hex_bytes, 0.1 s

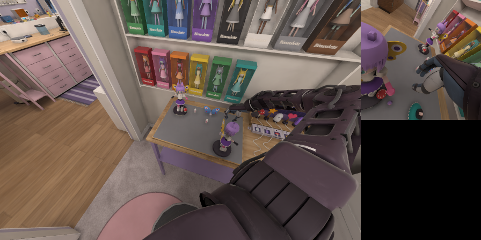R 285 519 454, -9 99 -10, -76 -1 65, 26, tips 12 20 105, 20 58 106, 6 58 106, -8 33 55, -18 33 50. Base. Head -31 49. Camera 1492, 0 76 65, 100 0 0

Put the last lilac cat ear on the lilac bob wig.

7CD75A8CD7C984291BAD1800800800800800800800800800800800800800800800800800800800800
